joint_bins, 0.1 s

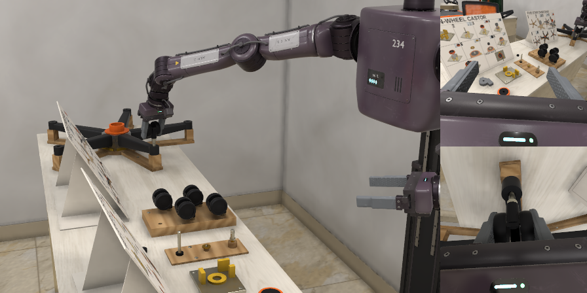R joints 76 53 -134 12 -47 32 157, 439 -801 128, 6 -35 -93, 99 15 1, 49. L joints 6 109 -68 129 41 31 -116, 379 240 279, 61 -78 -15, -79 -61 -2, 110. Torso joints 755. Base. Camera 1151 1092 735, -44 -84 -31, -89 46 0

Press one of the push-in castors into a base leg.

128 128 124 130 132 129 133 86 128 128 128 128 128 128 128 255 128 128 128 128
